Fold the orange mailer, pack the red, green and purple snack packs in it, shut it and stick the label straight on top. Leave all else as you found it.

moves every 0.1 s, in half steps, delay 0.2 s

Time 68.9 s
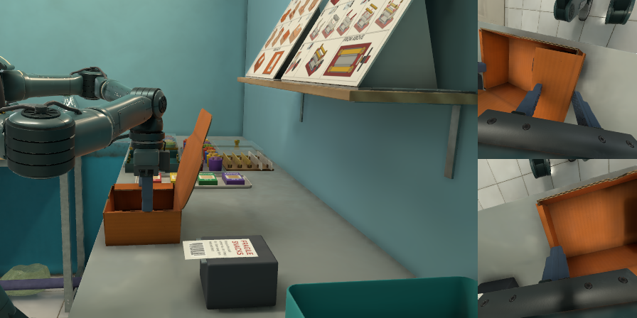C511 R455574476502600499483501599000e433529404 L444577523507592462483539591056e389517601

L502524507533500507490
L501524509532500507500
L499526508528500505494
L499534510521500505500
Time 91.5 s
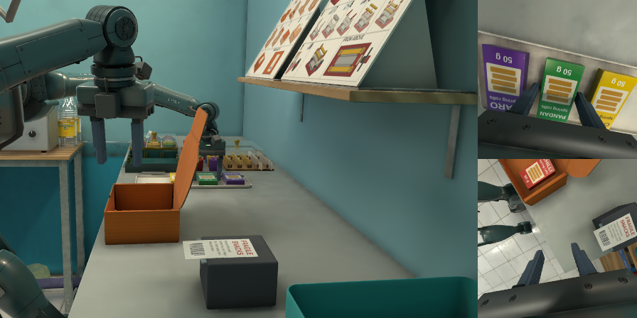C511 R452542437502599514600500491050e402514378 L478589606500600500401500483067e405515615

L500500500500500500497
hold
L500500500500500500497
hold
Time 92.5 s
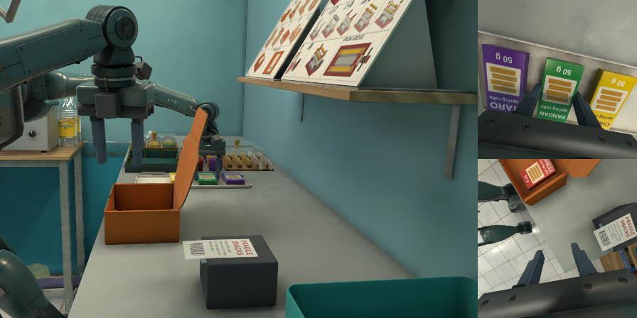C511 R452542437501599514600500491050e402514378 L478589606500600500401500483057e405515615

L500474500
hold
hold
L473492468500516500500
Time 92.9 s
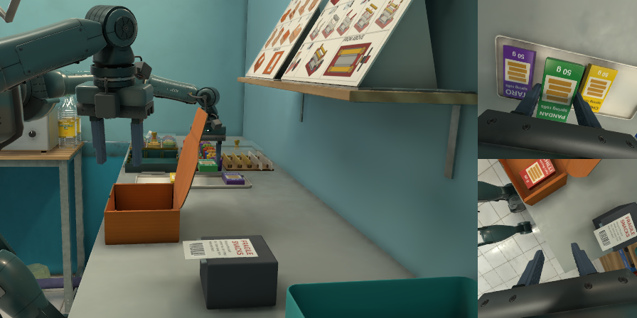C511 R452542437502599514600500491050e402514378 L478578606500600500401500483057e403512616

L445484437500532500500
L431478424500538500500
L430478426500538500500e462492519
L432478426500540500500
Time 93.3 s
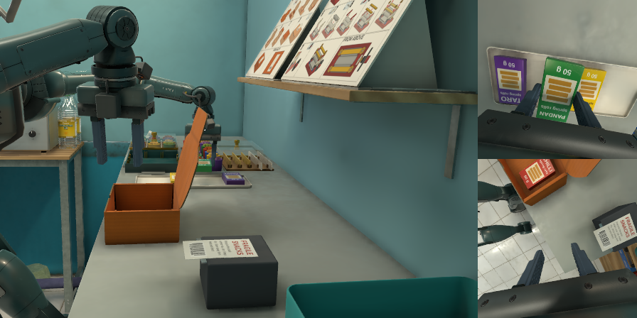C511 R452542437501599514600500491050e402514378 L470576598500600500400500498057e397512619

L431478424499540502500
L431480424499540502500
L433480424499540502500
L435480425497538501500
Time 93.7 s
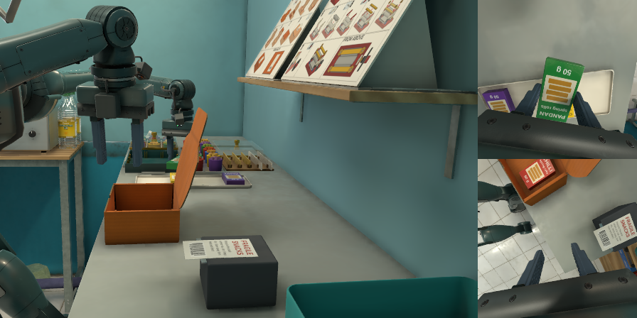C511 R452542437501599514600500491050e402514378 L456571582500600501403500526057e392511622

L440482422497538501500
L453486421500540500500
L469490418500540500500e541478478
L487494415499538502500e558472467
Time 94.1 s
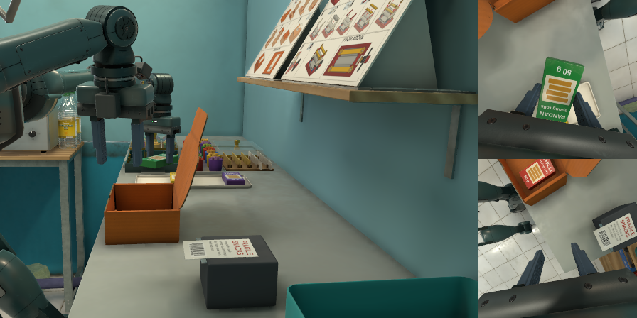C511 R452542437502599514600500491050e402514378 L443567566500600500414500552057e393510621

L500496413499538502500e567470457
L509500412500540500500
L513502412498538499500
L516502410498538499500
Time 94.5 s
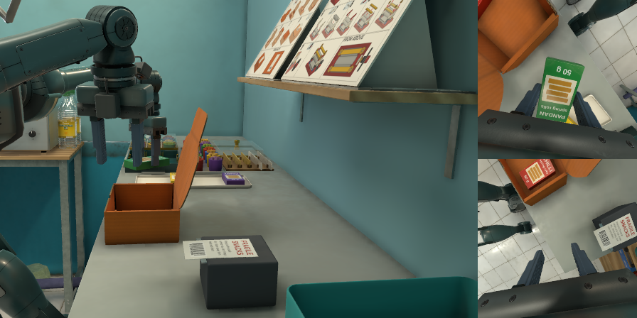C511 R452542437501599514600500491050e402514378 L441566551500600501430500571057e403505615

L516502410500538500500
L515502412500540500500
L515504412500538500500e555488426
L514518416498536499500
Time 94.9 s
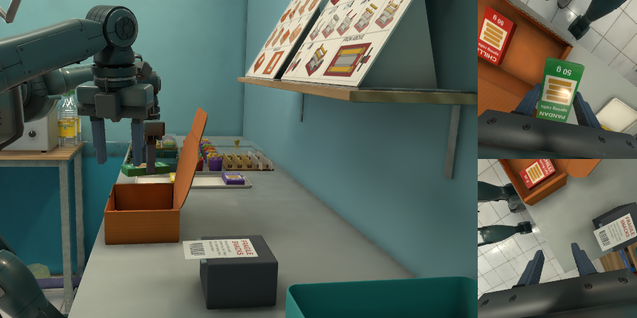C511 R452542437502599514600500491050e402514378 L444567529500600501456499590057e421502598

L513538424498534499500
L512570451500522500500
L508592482500508500500
L503586499
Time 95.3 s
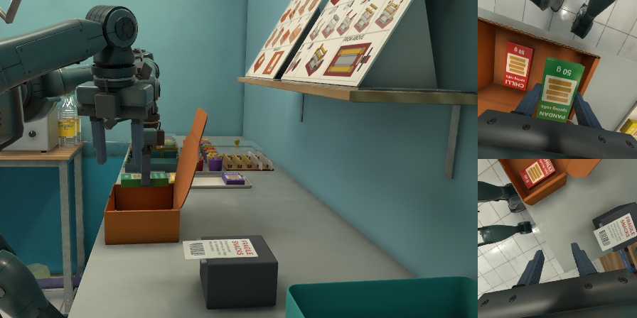C511 R452542437502599514600500491050e402514378 L446571514500600500478500598057e429503586

L502562501498500499500
L502534501
L500516500500500500511
hold
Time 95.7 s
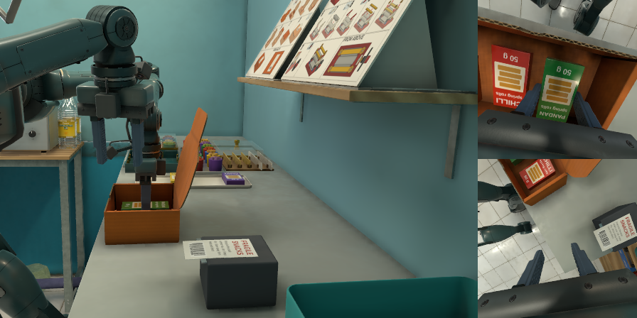C511 R452542437502599514600500491050e402514378 L448588512500600500482500598057e432512582

L500500500
hold
hold
hold
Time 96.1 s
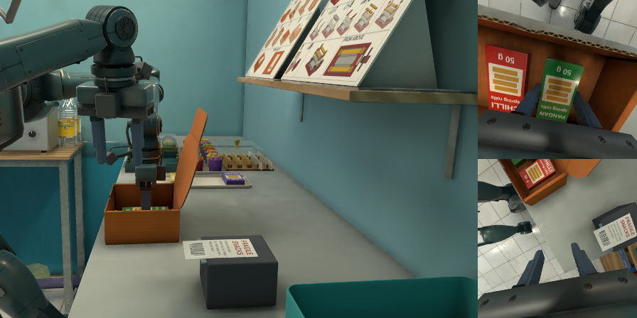C511 R452542437502599514600500491050e402514378 L448590512500600500482500598060e432512582

hold
hold
L500456500e495468502
L499414502500500500504
L495396509501496498500
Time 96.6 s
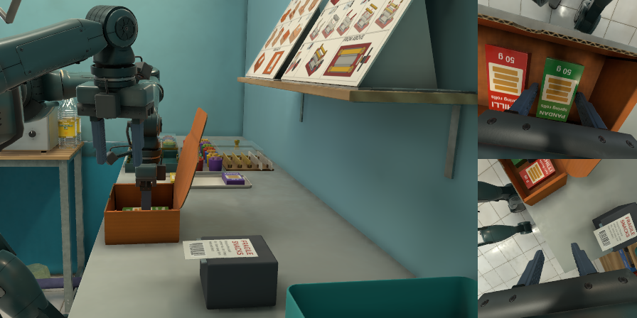C511 R452542437501599514600500491050e402514378 L448587512500600500482500598068e432510582

L488408521498488499500
L487440544498478499500
L488474566497468497500
L487494576498464495500
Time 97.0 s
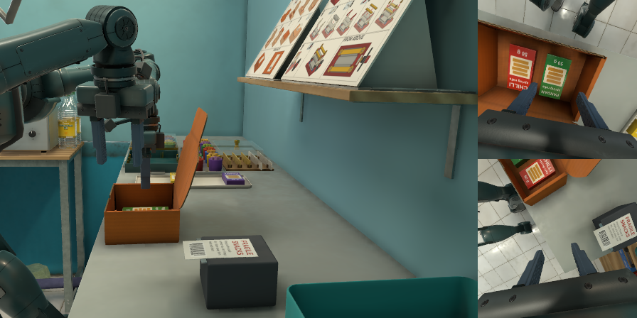C511 R452542437502599514600500491050e402514378 L446568516501600499474501596072e427501589

L486498578498464495500
L487500576497464497500e444508565
L489502576497462497500e438508563
L489502576497462497500
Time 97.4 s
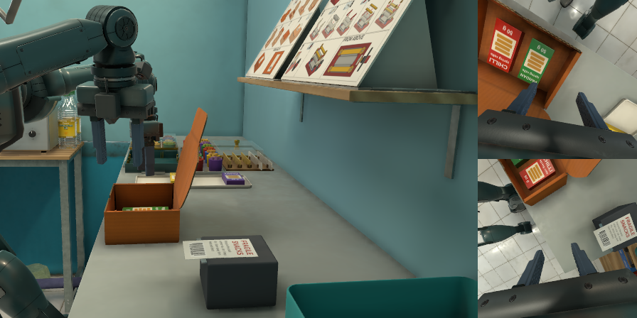C511 R452542437501599514600500491050e402514378 L444567531505600498452504588072e418502601

L486500578499464497500
L486500578499464496500
L488500578498462495500
L489500576498462495500
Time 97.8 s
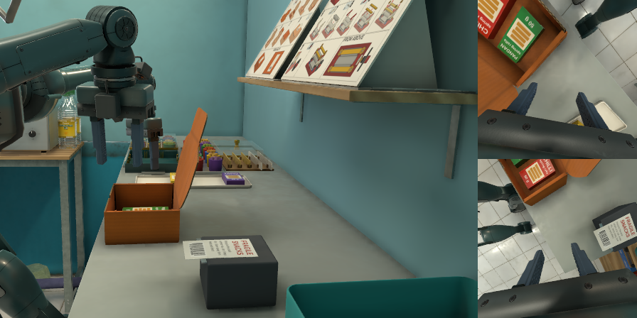C511 R452542437501599514600500491050e402514378 L441567549508600497428508569072e401507617

L495500576497464497500
L527506570499468497500
L562512566499470497500
L581516561499472497500
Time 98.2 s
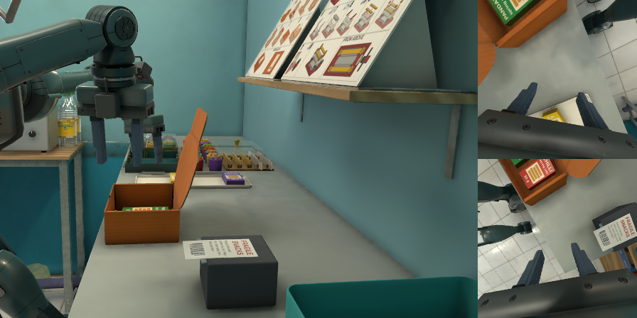C511 R452542437502599514600500491050e402514378 L441568565512599497413512548072e386512624

L582516562499474496500
L581516561499474496500e522492491
L582516562499474496500e527488488
L584514563498472495500
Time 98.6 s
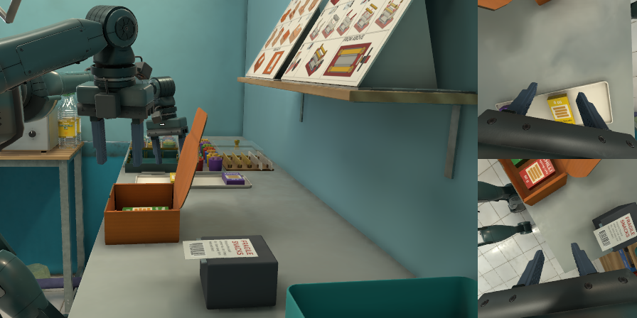C511 R452542437502599514600500491050e402514378 L458571578514599499406514530072e389512623

L582514562497472497500
L582516562499474497500
L582516562499474496500
L582516562499472496500
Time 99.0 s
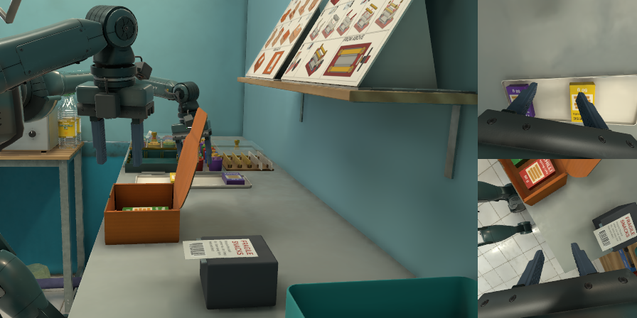C511 R452542437502599514600500491050e402514378 L475574591516599500402516510072e397511619

L582516562499472496500
L583514560498474495500
L578514556498476495500
L549510536499484497500
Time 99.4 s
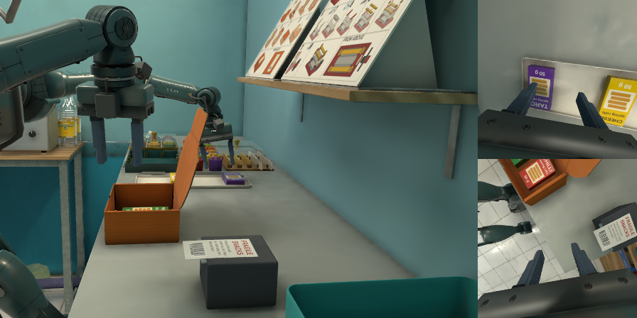C511 R452542437502599514600500491050e402514378 L492577604519598502402519490072e408512613

L519504513501494498500
hold
hold
L502524501499500510500
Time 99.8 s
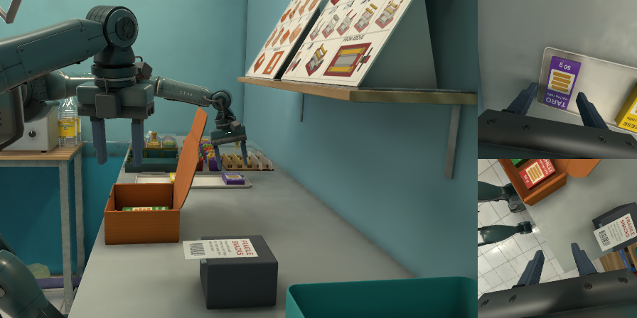C511 R452542437502599514600500491050e402514378 L498579609520598503403520483072e413514608

L503544503497498520500
L504552501497498528500
L502542501495500526500
L499526497496500518500
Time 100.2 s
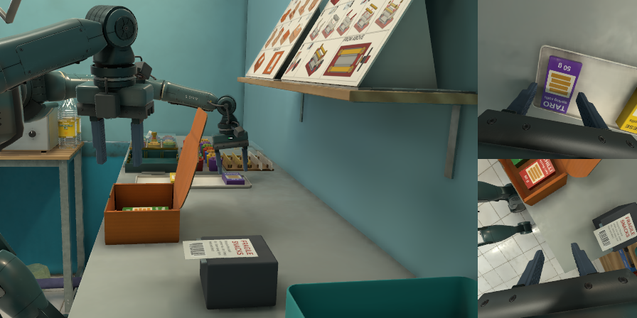C511 R452542437502599514600500491050e402514378 L499584609510599502402511482072e417516604

L498512499
hold
hold
hold
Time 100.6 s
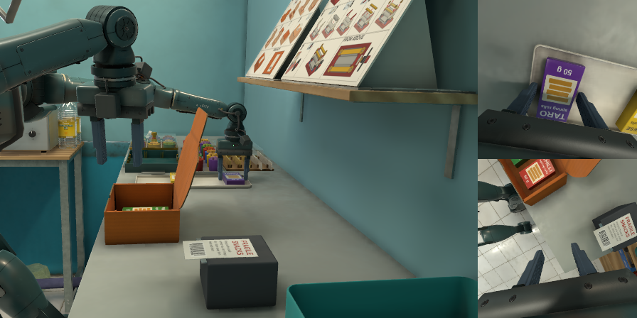C511 R452542437502599514600500491050e402514378 L499589609499600500402499482072e426522593

L500500500500500500497
hold
L500500500500500500497
hold
L500500500500500500497
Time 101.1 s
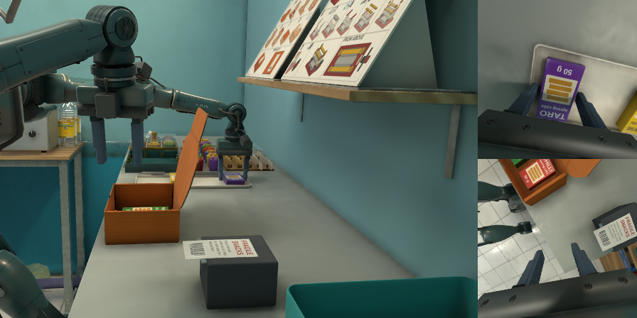C511 R452542437502599514600500491050e402514378 L499589609500600500402500482066e426522593

hold
L500500500500500500497
hold
L500500500500500500497
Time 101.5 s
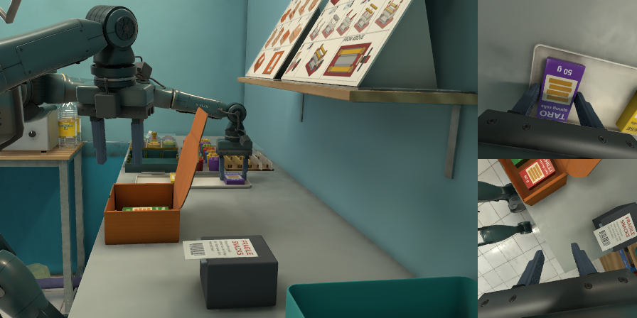C511 R452542437502599514600500491050e402514378 L499589609500600500402500482063e426522593

hold
L500500500500500500497
hold
L502496501501500498500
L502482501502500488500
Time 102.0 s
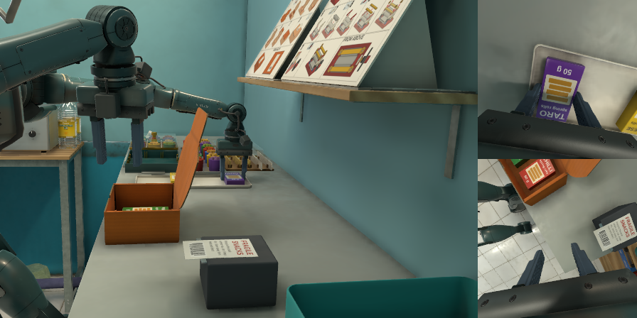C511 R452542437502599514600500491050e402514378 L499589609500600500402500482057e426522593

L500464500503500478500
L496448501505500472500
L499442497505500474500e445458555
L501460498501500484500
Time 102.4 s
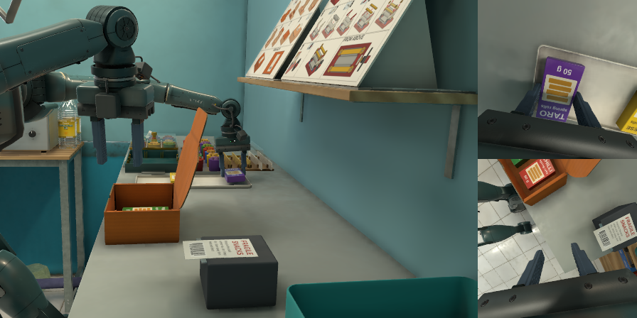C511 R452542437502599514600500491050e402514378 L499583609513599503402513482057e417516605

L501484498
hold
hold
L465494471502514501500
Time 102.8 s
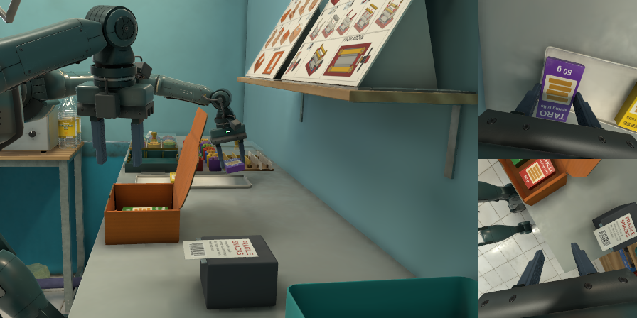C511 R452542437501599514600500491050e402514378 L499578609520598503404520482057e413512608

L430486444503526503500
L413482434503532503500
L413482434501532504500
L413484432502532505500
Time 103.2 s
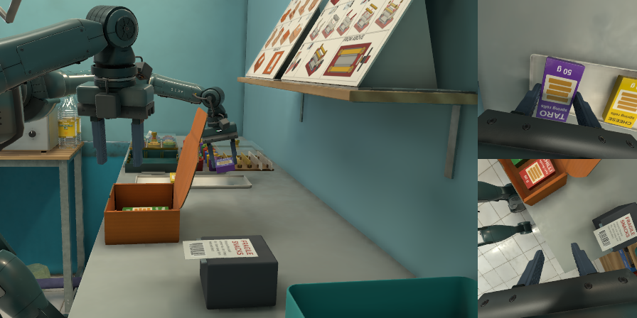C511 R452542437501599514600500491050e402514378 L490576602519598503402520494057e407511613

L413482432502532505500
L413482432502532505500
L414484435502532505500
L414484435502534505500
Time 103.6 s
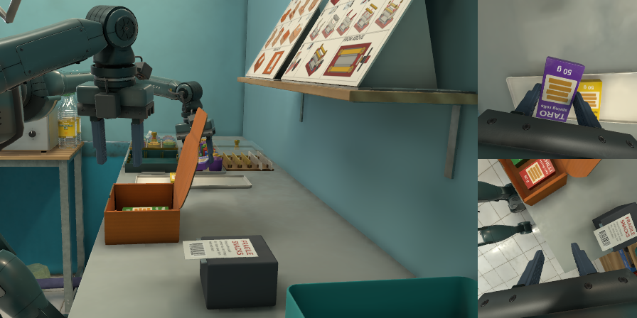C511 R452542437501599514600500491050e402514378 L472572588517599500403517517057e396511620

L413484432502534507500
L413482432502532507500
L418482430502532505500e490492503
L432486422502536505500e513482494
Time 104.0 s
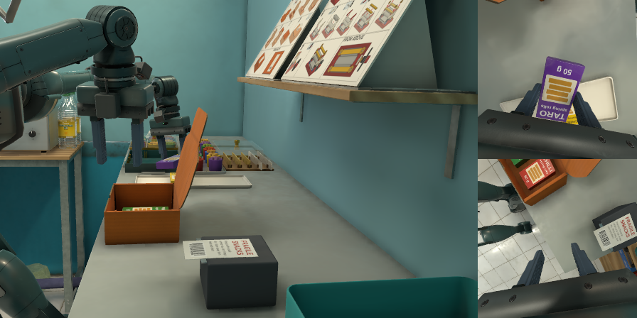C511 R452542437501599514600500491050e402514378 L452569573513599499410513542057e388512624

L449490413502538505500
L475496407502538507500
L496498401502538507500
L510500398502538505500
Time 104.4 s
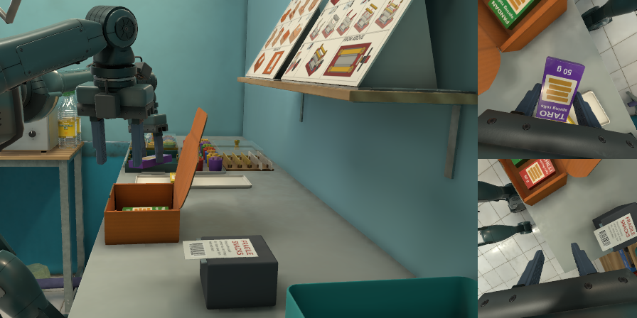C511 R452542437501599514600500491050e402514378 L441566558511599498422510562057e391509622

L516502398502538505500
L516502398502536505500e587470420
L518502396502536505500
L518500396503538503500
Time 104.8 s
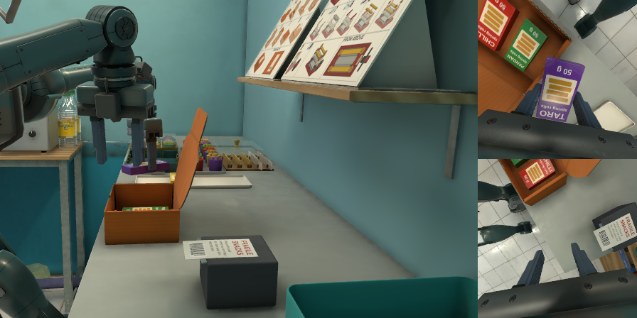C511 R452542437502599514600500491050e402514378 L443567534505600498444504583057e415502605

L518502398501538504500
L517504400501536504500
L516514404502534505500
L516546429501526503500e537518424
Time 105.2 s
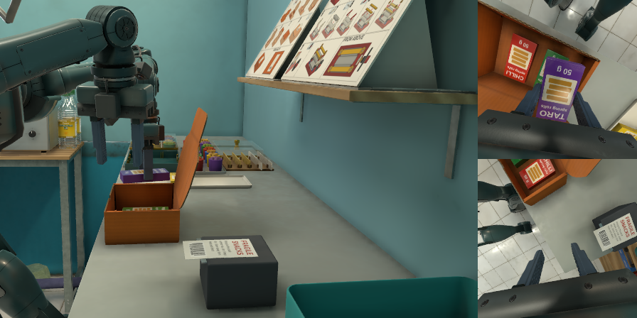C511 R452542437502599514600500491050e402514378 L447567512501600499468501595057e429500585

L514576460500516500500
L509578486
L503558497
L500532500
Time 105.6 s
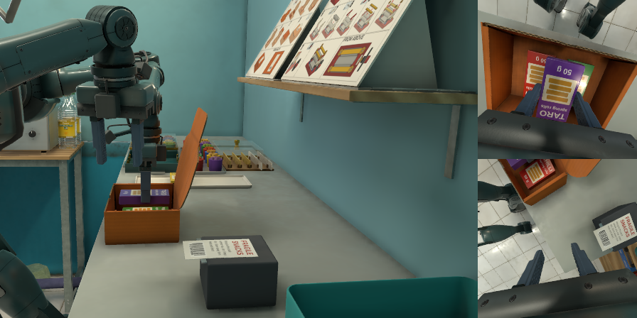C511 R452542437502599514600500491050e402514378 L450580501500600500481500598057e435506573

L499514502500500500511
hold
hold
L500500500
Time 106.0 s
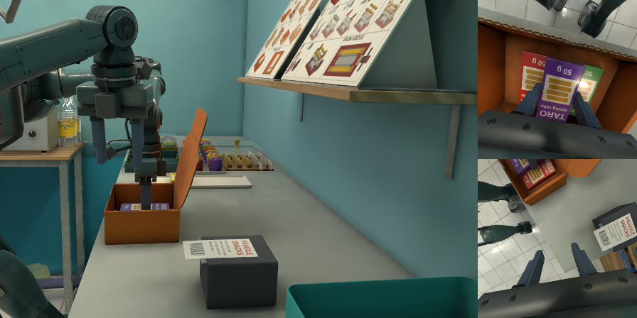C511 R452542437502599514600500491050e402514378 L450584501500600500482500598066e435508573

hold
hold
L497464501500496500482
L493430502500492500500
L486416504500482500500
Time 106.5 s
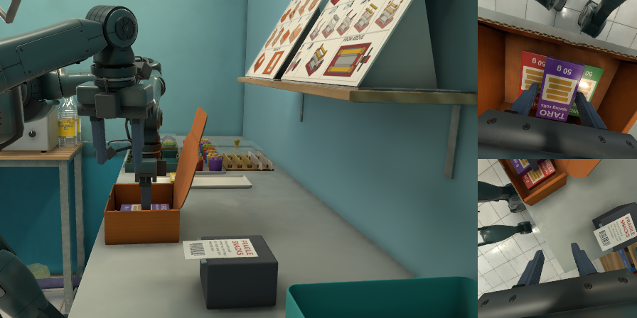C511 R452542437501599514600500491050e402514378 L449582502500600500481500598068e435507573

L479424506500474500500
L477426507500470500500e483452511
L477432505500470500500e484456509
L484458503
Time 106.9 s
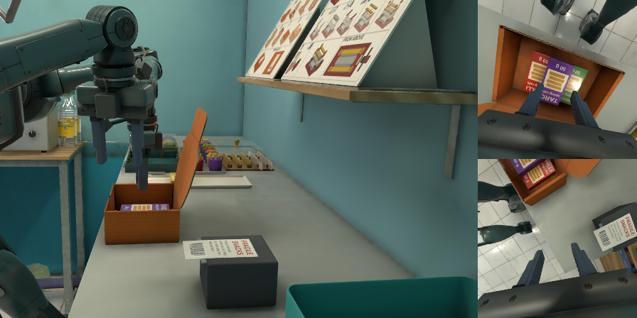C511 R452542437501599514600500491050e402514378 L446565503500600500465500594050e432498576

L494486500500494500500
hold
L500500500
B500500501
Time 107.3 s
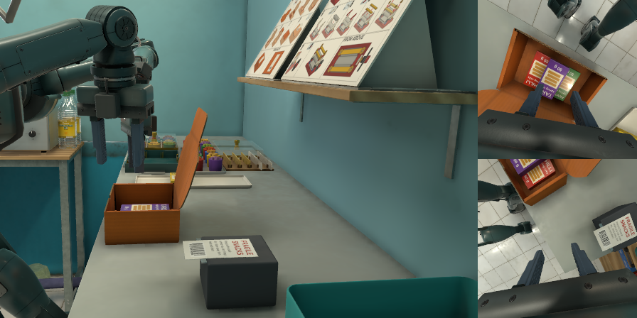C511 R452542437501599514600500491050e402514378 L444560503500600500457500590050e431495577

B500497510
B500491527
B501485545
B502481558
B502480563
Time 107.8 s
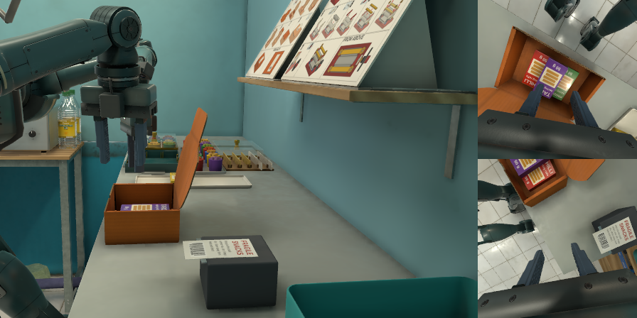C511 R454542440501599514600500496050e410514379 L443560506500600500453500588050e425495580

B502481560
B502485550
B501490534
B500496515
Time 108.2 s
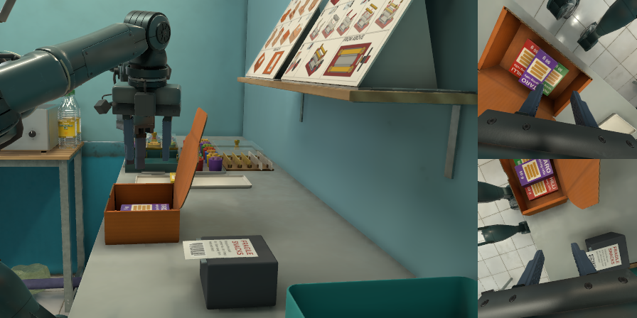C511 R462542451499599514599500511050e425514383 L440560514500600500440500580050e413495584

hold
hold
hold
hold
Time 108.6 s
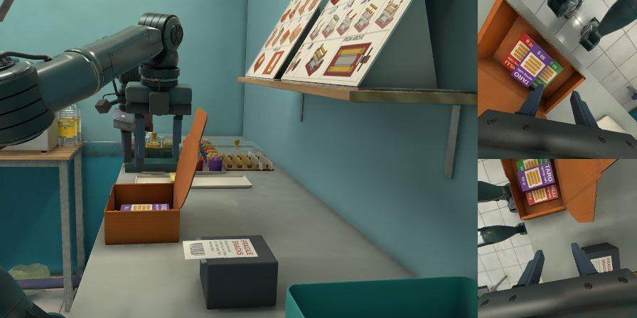C511 R464542455498599514598500518050e432514385 L439560517500600500435500576050e407495585

hold
R507486528497498516500e521476537 L507486515501486504500
R519474557492496531500e542450582 L517472531499470508500
R539470572490494535500e547436611 L522466539499464510500
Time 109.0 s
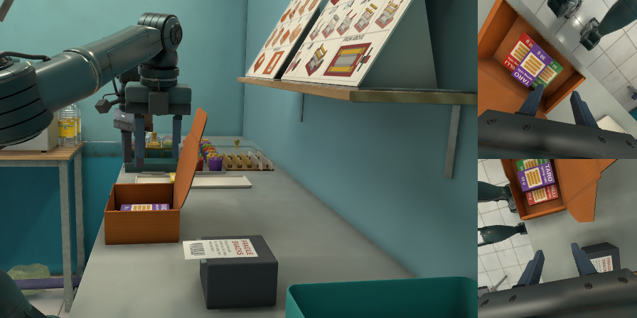C511 R465541457494599513598504518050e433513388 L439559518499600500433499574050e407494585

R556476564492496529500e538440619 L519466538500466513500
R571484547495498520500e524448614 L517468531501468511500
R578494533498500512500e516462609 L516472529501470509500
R571500522498500506500e511482599 L516474529501472509500
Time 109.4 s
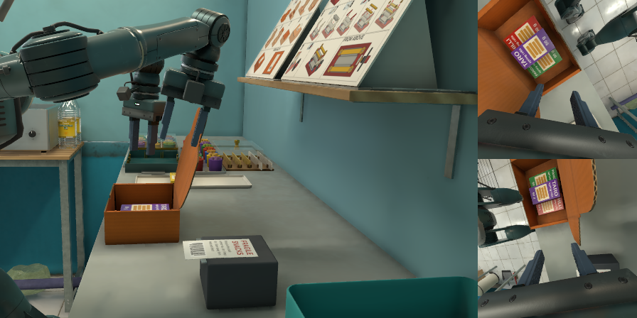C511 R473536469473596507595525520050e440503406 L443552525492600499418494557050e405493587

R542500512 L519470532501470509500
L520466534499466510500
L519464536499464510500
R501502498 L521466537501464511500
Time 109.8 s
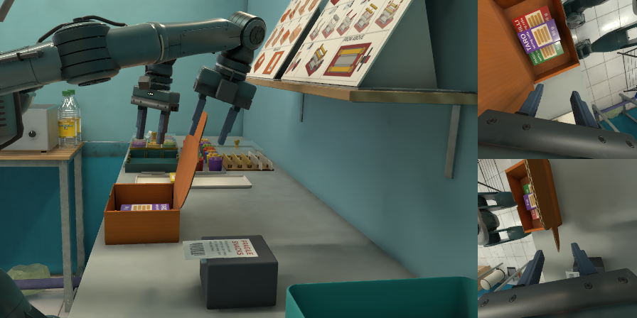C511 R485536473469595505594529519050e443498425 L447545532485599496407488535050e403491589

L526468536501464511500
L534470531501464511500
L549476525501464511500
L566484518501464511500
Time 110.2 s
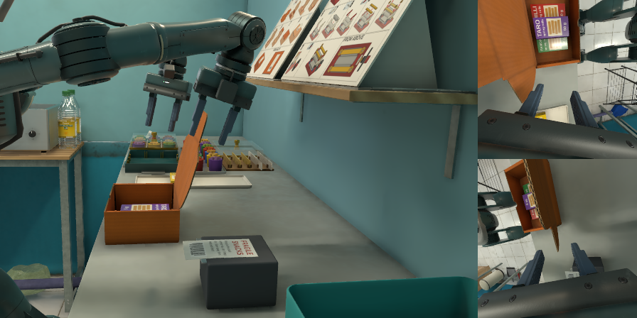C511 R485536473470595505594529519050e443498425 L453538539479597491402480509050e403490588

L583492511501466511500
L587498504501470511500
L559502499502482507500
hold
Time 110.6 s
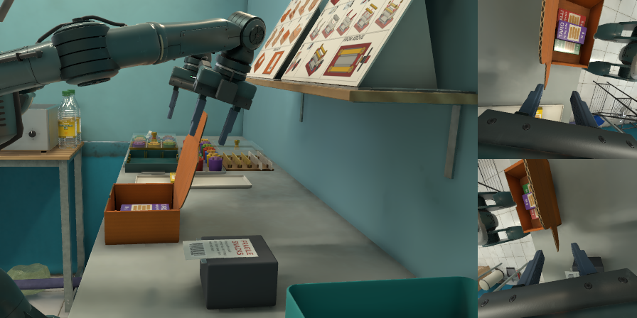C511 R485536473470595505594529519050e443498425 L468536542474595485405472485050e412493575

L502500501501500498500
hold
R498504499500500500480 L500502500501500498480
R487524500500502500500 L492526497499504497500
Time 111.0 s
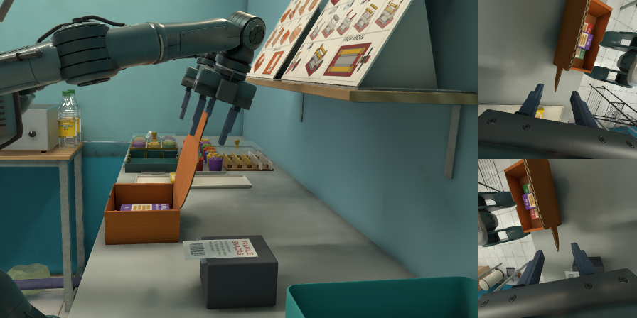C511 R485536473470595505594529519050e443498425 L471536542473595485406471482050e414493572

R477548500499504497500 L483552494497506497500e486510533
R477560500499504497500 L479564493499506497500
R480558502 L482556490
R489536502 L489536494
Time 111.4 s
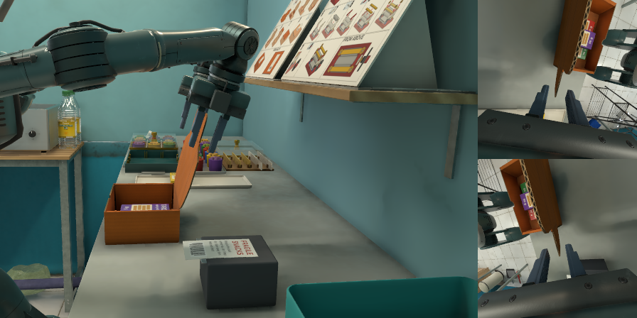C511 R481544473471596505595528517030e443501418 L468545541475596485405473486030e412495577

R496514501
hold
R500500500500500500470 L500498500498500499470
hold
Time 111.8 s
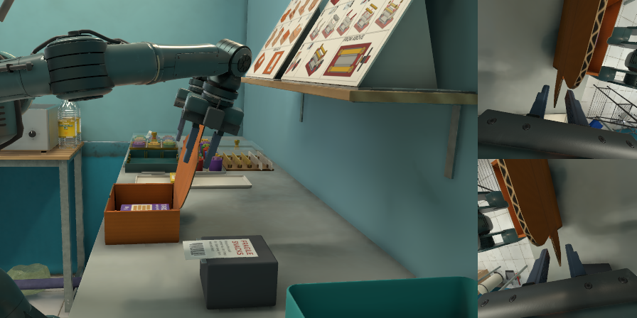C511 R480549473471596505595528517030e443504416 L467549540475596485405473486030e412497579

hold
hold
hold
hold
